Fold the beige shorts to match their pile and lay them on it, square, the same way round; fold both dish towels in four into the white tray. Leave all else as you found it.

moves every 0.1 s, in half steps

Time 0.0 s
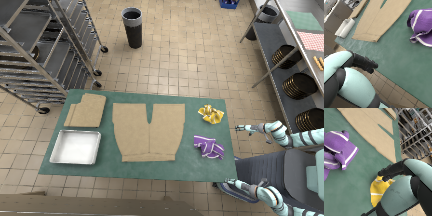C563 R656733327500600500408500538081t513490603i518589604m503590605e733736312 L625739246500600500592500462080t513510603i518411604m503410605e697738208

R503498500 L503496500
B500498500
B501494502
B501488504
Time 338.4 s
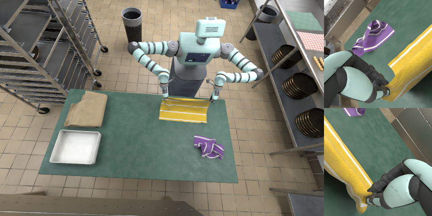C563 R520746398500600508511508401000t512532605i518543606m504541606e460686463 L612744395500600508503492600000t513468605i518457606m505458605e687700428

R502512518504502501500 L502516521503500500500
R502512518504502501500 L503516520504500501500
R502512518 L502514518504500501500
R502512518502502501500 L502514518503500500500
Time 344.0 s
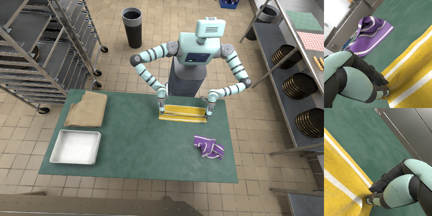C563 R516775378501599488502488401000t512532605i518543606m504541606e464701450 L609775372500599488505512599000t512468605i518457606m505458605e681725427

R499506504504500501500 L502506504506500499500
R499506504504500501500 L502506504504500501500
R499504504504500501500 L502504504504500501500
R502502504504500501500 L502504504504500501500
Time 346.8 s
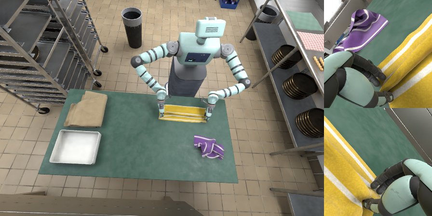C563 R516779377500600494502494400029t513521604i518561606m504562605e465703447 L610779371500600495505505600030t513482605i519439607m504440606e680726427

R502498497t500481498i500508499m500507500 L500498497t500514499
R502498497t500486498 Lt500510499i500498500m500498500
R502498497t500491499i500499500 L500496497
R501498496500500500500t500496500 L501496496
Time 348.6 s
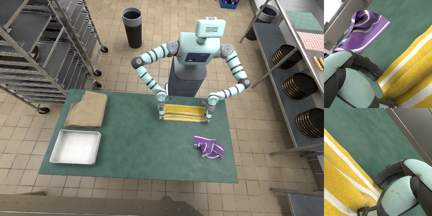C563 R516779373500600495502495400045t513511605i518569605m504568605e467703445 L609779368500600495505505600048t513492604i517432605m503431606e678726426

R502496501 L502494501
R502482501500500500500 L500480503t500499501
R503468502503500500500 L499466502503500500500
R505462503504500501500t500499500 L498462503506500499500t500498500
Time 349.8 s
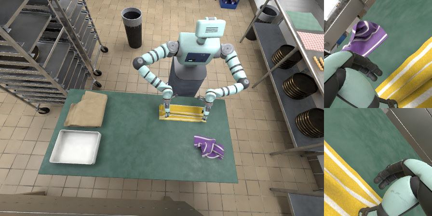C563 R527770376500600499499499400046t513510605i518569605m504568605e470700442 L600770372500600499503501600046t513490604i517432605m503431606e673721422

R551496514502504501500 L464496516
R551496514 L465496514
R546496511 L468496514
R529496508 L480496510
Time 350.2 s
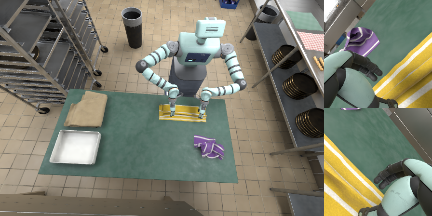C563 R538770378500600500497500400046t513510605i518569605m504568605e475700435 L593770375500600499503501600046t513490604i517432605m503431606e666721420

hold
L500498503502500501500
hold
hold
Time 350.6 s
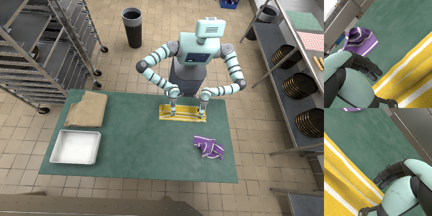C563 R538770379500600500497500400046t513510605i518569605m504568605e476700435 L593770375500600500503500600046t513490604i517432605m503431606e666721420

R499498504500502500500t500503500i500497500m500497500 L504498505t500497500i500503500m500503500
R497502508500504500500t500505500i500495500m500495500 L504502508501500498500t500495500i500505500m500505500
R494504508503506500500i500495500 L503506510m500506500
R494506508503506500500t500505500i500495500m500495500 L503506510t500496500i500505500m500506500
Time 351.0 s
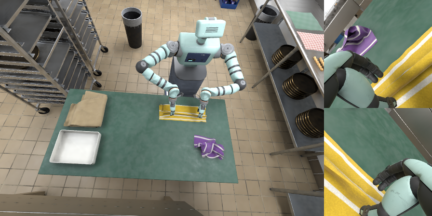C563 R537771380500600501494501400039t513514605i518565605m504564605e475701435 L593771376500600500503500600038t513486605i517435605m503435606e666722420

R495508507502506501500t500504500i500495500m500495500 L504508508502500501500t499496500i500505500m500505500
R498508506502504501500t500504500 L504510505503500500500t499496500
R498510506500504500500t500504499m500499500 L504510505t500499500i500502500
R497512505t500501500m500499500 L502512504t501493499i500505499m500503499
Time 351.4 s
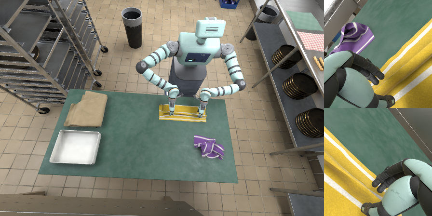C563 R536774381500600502491502400029t513519604i518560605m504560605e475702435 L594774377501600502503498600030t513483605i517440605m503440606e666723421

R498512503t500505499i500497500m500498500 L503512502t500499500i500502500m500501500e499504502
R500512503500502500500t501510498i500493499m500496499 L503512502t500499500i501500500e499504502
R500512503t500502500i500499500m500499500 L503512502i500498500m500499500e499508502
R500512503t500497500i500502500m500501500 L503512502
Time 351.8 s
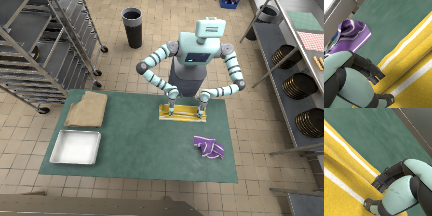C563 R536777381500600502490502401021t513524604i518556605m504558605e476704435 L594777377501600502503498600027t513481604i518441605m503441605e666724421

hold
Rt500496501
hold
hold
R500498503 L500498503
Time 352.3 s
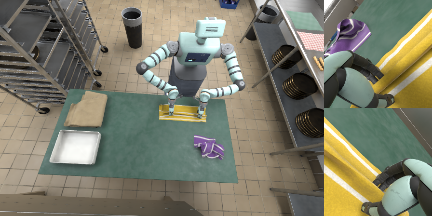C563 R535778381500600502490502401028t513519605i518560605m504559605e476704435 L594778377501600502503498600028t513481604i517441605m503441605e667725421

R502500501 L500500503
R502502501 L502500501
R500502503 L502500501
R500500503 L500500503
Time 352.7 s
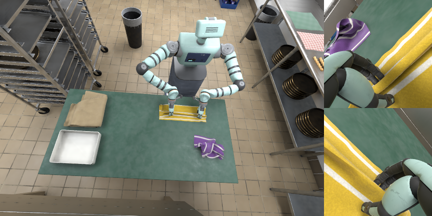C563 R535779381500600502490502401028t513519605i518560605m504559605e476705435 L594779377501600502503498600028t513481604i517441605m503441605e666725421

R500500503 L500500503
R502502501
R502502501 L502500501
R500502503
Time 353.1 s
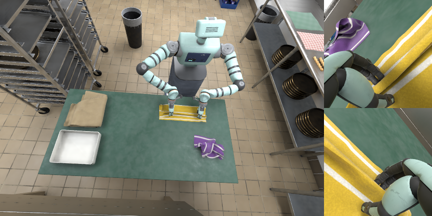C563 R535779381500600501490501401028t513519605i518559605m504559605e476705434 L594779377501600502503498600027t513481604i517441605m503441605e666726421

Ri500500501m500501501
L500498503
hold
Rm500502501
R502502501t500495500i500506500m500507501 L500498500t500506500i501493500m500493500
R501502498t500490500i500514500m499514500 L501498496t500511500i501486500m500486500
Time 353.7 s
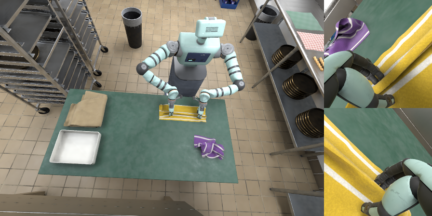C563 R536779381500600501490501401031t513517605i518560605m504561605e476705434 L594779377501600502503498600032t513483605i518438605m503438605e666726421

R500502497t500485500i500522499m499522499 L501500496t500516500i501478499m500478499
R501502496t500483500i500526498m499527498 L501500496t500515500i500477498m501477498
R501500496i500522496m500523497 L502500494i500482498m501481498
R499500494i500515497m500516498 L502500494i500489498
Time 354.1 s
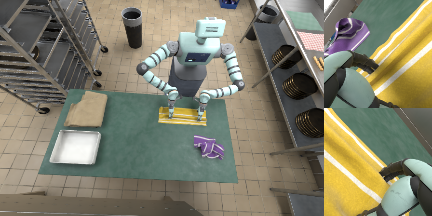C563 R535779380500600501490501401072t513501605i518586604m503585604e476706434 L594779376501600502503498600070t513498605i518415604m504416604e666726421

R499500494i500503499 L501498496i500503501m500495500
R501500496t500504501i500491503m501496502 L501500496t500499500i500507502
R502500497t500512501i500483504m501489503 L501500496t500491501i499512503m499506502
R501502496t501520500i500480503m501486502 L501502496t501484500i499514502m499510502
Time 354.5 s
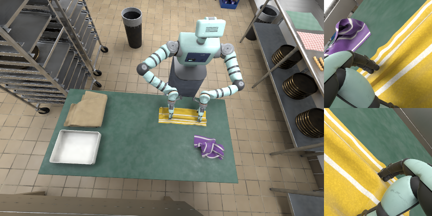C563 R535779378500600501490501401068t513504606i518582605m504586605e477706434 L594779374501600501503499600067t513496605i518418605m504414604e665726421

R501504496t501519499i500483501m500488501 L501502496t501480499i499516501m499511501
R500506497m500491501 L501502496m500509501
R500506497t500512497i500485498m500486499 L501504496t500490498i500512499m500510500
R500504497t500506498i500488499m500488500 L500502497t500496499i500510499m500509500
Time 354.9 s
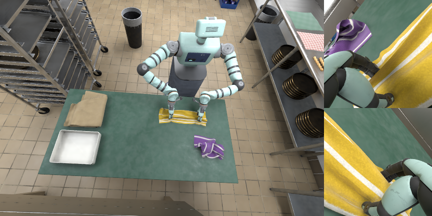C563 R535779376500600501490501401036t513521604i518567605m504572605e477706433 L594779372501600501503499600038t514479604i517431605m504426605e665726421

R500504497t500501499i500491499 L500502500t499500500i500507499
R500502497m500495500 Lm500505500
Rt499497501
Lt500502500
Rt499498501m500499501
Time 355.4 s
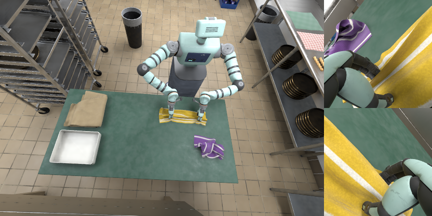C563 R535779375500600501490501401031t513520604i518562605m504565604e477706433 L594779372501600501503499600033t513480604i517435605m504432605e665726421

Ri500500501
Lt500501501
Rt500499500 Lt500501501
Rm500499500 Li501500501
Lt500501500
hold
Li500501500
R500496503 L502496501
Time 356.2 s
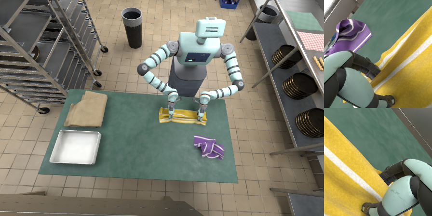C563 R535779376500600501490501401033t513518604i518562605m504565605e477706433 L594779372501600501503499600036t513483604i518435605m504433605e665726421

R500484503 L502484501
R499474502 L500472503t500505500i500498500m500501500
R500466503500498500500t500496500i500503500 L502464504499500502500t500511500i500492500m500495500
R501464506t500490500i500508500m500506500 L502464504t500516500i500487500m500489500
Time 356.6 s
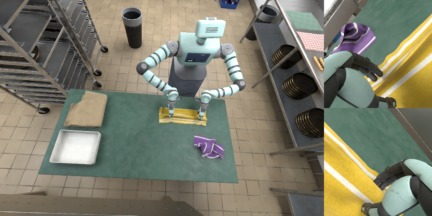C563 R535774376500600502490502400034t513517604i518563606m504564605e476703434 L594774372500600501503499600044t513489605i518432605m504431605e666723421

R500468503497498500500t500485500i500513500m500511500 L503468502t500514500i500488500
R497472500t500483500i500515500m500515500 L506474502i500492500
R493476503500496500500i500511500 L509478501m500497500
R488478504500494500500 L514478500
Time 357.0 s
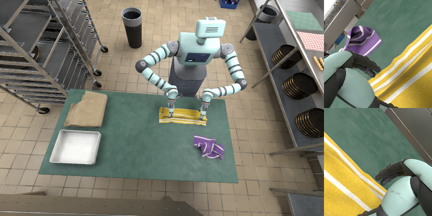C563 R533769376500600501493501400066t512500604i518579606m504579605e475700436 L595769372500600501503499600065t512500605i518422605m503422605e667720420

R482480504500494500500 L522478501
R476482503500496500500 L527480500
R470482504500496500500 L533484499
R466484503500494500500 L536488498
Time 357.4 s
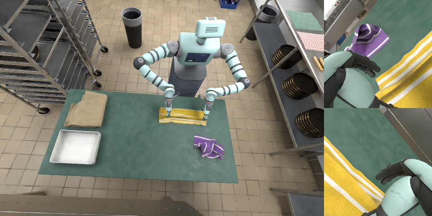C563 R527765376500600501497501400069t512498604i518580606m504580605e471698441 L602765372500600501503499600066t512500604i518421605m503422605e672718422

R464488502 L537488497
R463492503500496500500 L537490497
R465494504 L536494498
R475496504500498500500 L527496500
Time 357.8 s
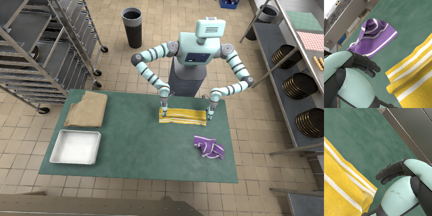C563 R520764376501600501499501400069t512498604i518580606m504580605e466696447 L609764371500600501503499600066t512500604i518421605m503422605e678717424

R489496502 L514498500
L504498501
hold
hold
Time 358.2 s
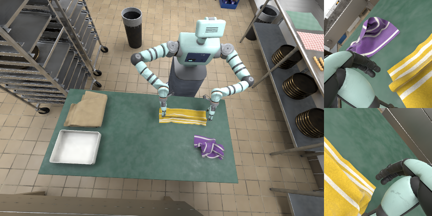C563 R519764376501600501500501400069t512498604i518580606m504580605e466696448 L610764370500600501503499600066t512500604i518421605m503422605e680717425

R501502498t500507500i500496499m500494500 L498502499497500500500t500494500i500505500m500506500
R502506494499500502500t500512500i500490499m500488500 L496506495t500489500i500511500m500512500
R502510494t500513500i500489500m500488500 L496510492t500488500i500511500m500512500
R500512493t500503500i500498500m500499500 L496510492t500489500i500511500m500511500
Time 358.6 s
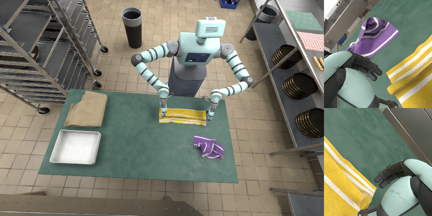C563 R519766375500600500500500400048t513509604i518570605m504569605e466697446 L609766369500600500503500600046t513490605i518432606m504432605e679718424

R500512493t501509500i500494500m500498500 L497512493t500496500i500505500m500505500
R501512496499502502500t500502500i500497500m500497500 L498514496t500497500i500505500m500504500
R501512498t500507500i500495500m500496500 L498514496t500497500
R501514498t500499500i500499500m500499500 L500514497t500499500m500501500
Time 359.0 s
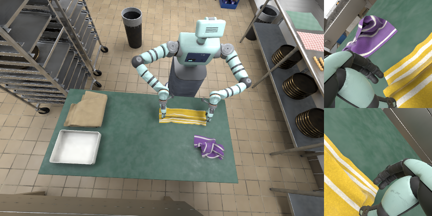C563 R519770373499600500499500400041t513514604i518567605m504567605e467699445 L608770367500600500503500600036t513486605i518437606m504437605e677720424

R501516498t500499500m500499500e508506489 L500516500t501492499i500506499m500503500
R500516500 L500516500t500498500i500501500m500501500
R502514501 L500516500t500499500i500499500m500499500
R502516501 L499516502
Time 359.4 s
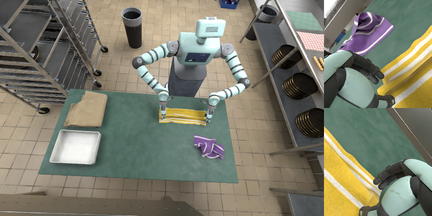C563 R519773373499600500499500400042t513512604i518567605m504567605e468700443 L608773367500600500503500600031t513483604i518439605m504439605e676723424

R502514501 L499514502m500499500
R502514501 L500514500
R500514503 L502514501
R500510503 L502512501
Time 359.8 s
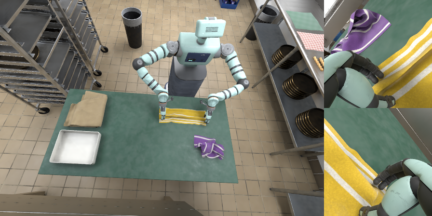C563 R518778373499600500499500400042t513512604i518567605m504567605e469703443 L608778366500600500503500600033t513484605i518438605m504437605e675725425

R502504501
hold
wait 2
Rt500505500i500495500m500495500 Lt500495500i500505500m500504500
hold
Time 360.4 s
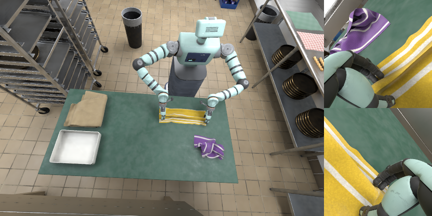C563 R518778372499600500499500400039t513514604i518565605m504565605e469703442 L608778366500600500503500600030t513482605i518439605m504439605e675726425

Ri500495500 Lt500495500i500505500m500504500
Rt500504500i500495500m500495500 Lt500496500i500505500m500504500
Rt500504500i500495500m500495500 Lt500496500i500505500m500504500
Rt500504500i500495500 Lt500496500i500505500m500504500
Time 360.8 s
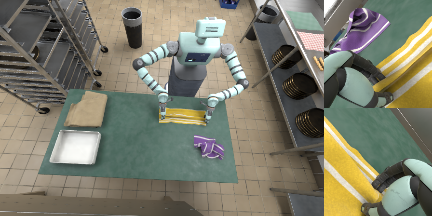C563 R518778372499600500499500400028t513519605i518559605m504559605e469703442 L608778366500600500503500600019t513477605i518446605m504444605e675726425

Rt500504500i500495500m500495500 Lt500496500i500506500m500504500
Rt500504500i500495500m500495500 Lt500496500i500506500m500504500
Rt500504500i500495500 Lt500496500i500506500m500505500
Rt500505500i500495500m500495500 Lt500495500i500506500m500505500
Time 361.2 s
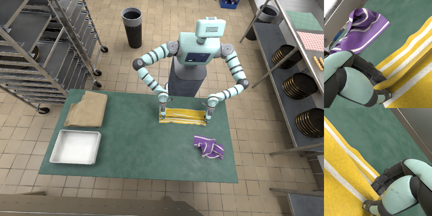C563 R518778372499600500499500400019t513522605i517554605m504554605e469703442 L608778366500600500503500600010t513473605i518451606m504448605e675726425

Rt500505500i500495500m500495500 Lt500495500i500506500m500505500
Rt500505500i500495500 Lt500495500i500506499m500505500
Rt500505500i500495500m499495500 Lt500495500i500507498m500505500
Rt499505500i500495500m499495500 Lt500494500i500507498m500505500
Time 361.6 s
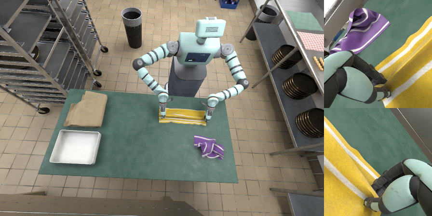C563 R518778372499600500499500400010t513527605i518548606m504549605e469703442 L608778366500600500503500600002t513470605i518456606m504454605e675726425

Rt499506500i500494500m500495500 Lt500493499m500505500
Rt499506500i500494500m500494500 Lt500497499i499501500m500505500
Rt500508499i500492498m500493499 Lm500506500
Rt500503499m500492499 Lt501490497i499506498m500502499
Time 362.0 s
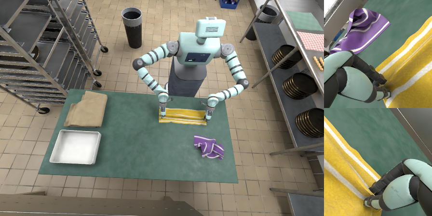C563 R518778372499600500499500400004t514528606i518543606m503546607e469703442 L608778366500600500503500600001t512471606i518456606m503459606e675726425

Rt500508498i500495498m501496498 L500498503t502482494i499511495m500503497
Rt500514495i499493497m501495497 Lt503475491i498515494m500504496
Rt501522492i498489495m501494496 Lt503475490i498515493m501506496
Rt501526490i498486494m501492496
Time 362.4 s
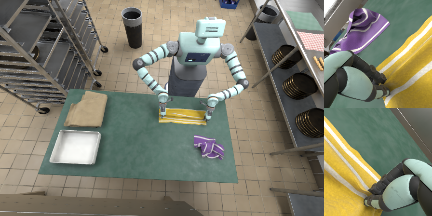C563 R519778372499600500499500400001t514528606i518541605m504543606e469703442 L608778366500600500503500600000t512468605i519457606m504458605e675726425

hold
Rm500493496
Li498516493
hold
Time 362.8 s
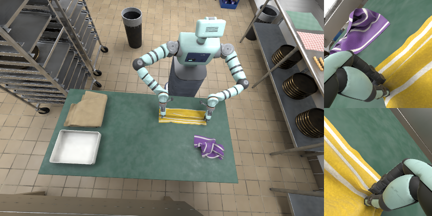C563 R519778372499600500499500400000t514529606i518541605m503543606e469703442 L608778366500600500503500600000t512468605i518457606m505458605e675726425

hold
hold
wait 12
R501482506 L503484507
R500468510 L502468511
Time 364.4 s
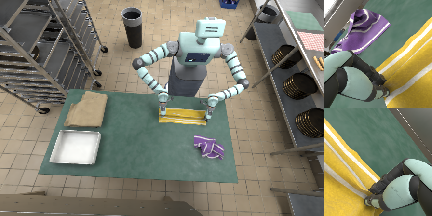C563 R518777373499600500499500400000t514529606i518541605m503542606e468703443 L608777367500600500503500600000t512468605i518458606m505458605e676725425

R501458513 L504458512
R501452513 L504454512e508472496
R501448508 L502448511
R501444506498500499500 L501444508497500500500
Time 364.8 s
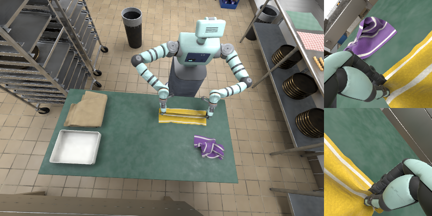C563 R518766375500600500499500400000t514529606i518541605m503543606e467698446 L608766369500600499503501600000t512468605i518458606m505458605e678719424

R502438501 L501440506
R501436498496498499500 L503436502496500499500
R502430497494498501500 L503432500494500501500
R502428494494498501500 L503428500494500501500
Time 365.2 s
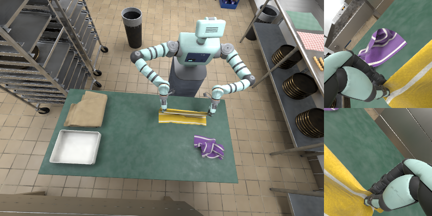C563 R519752374500600496500496400000t514529606i518541605m503543606e465692449 L608752369499600496503504600000t512468605i518458606m505458605e679712424

R503428492493496500500e501474508 L504426501493500500500
R503426490493496500500e503474507 L504426498493500500500
R504428491493498500500e506476502 L504428498494498501500
R505432489493498500500 L507434497494498501500
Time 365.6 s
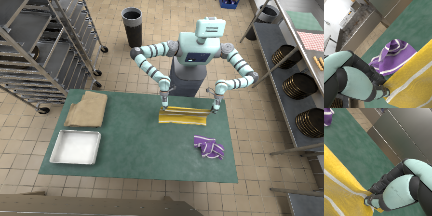C563 R519737371500600491502491400000t514529606i518542605m503543606e466686451 L609737368499600491503509600000t512468605i518458606m505458605e679704424

R510434485493496500500 L512434494493498500500
R517436483493496500500 L519436491493498500500
R523440482493496500500 L524440490493496500500
R527444480493496500500 L527444490493496500500
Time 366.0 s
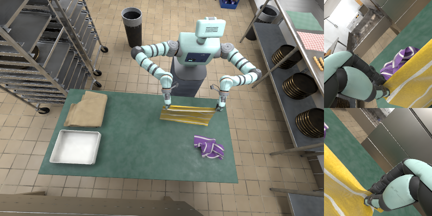C563 R522725367501599486505486401000t514529606i518542605m503543606e468683450 L612725366500599486501514599000t512468605i518458606m505458605e681697425

R528448478493496500500 L528448488493498500500
R528452478493496500500 L529452486493498500500
R527456480494498501500 L529458486494498501500
R526460481494498501500 L528462488494498501500
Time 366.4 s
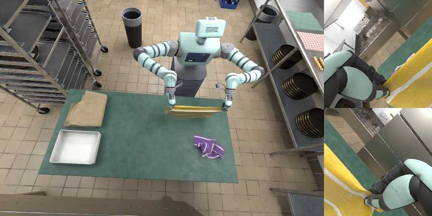C563 R529714361501598482507482402000t514529606i518542605m503543606e472681445 L619714362500598481499519598000t512468605i518458606m505458605e683693427

R524466483496498499500 L524466490496498499500
R519472487496498499500 L520470492496498499500
R512482494 L512482496
hold
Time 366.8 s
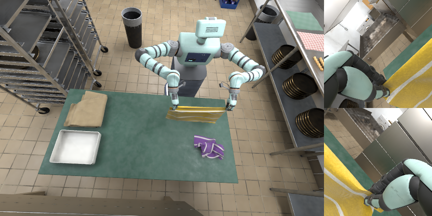C563 R532710358502598480509480402000t514529606i518542605m503543606e475680442 L622710360500598479498521598000t512468605i518458606m505458605e685691428

hold
hold
hold
hold
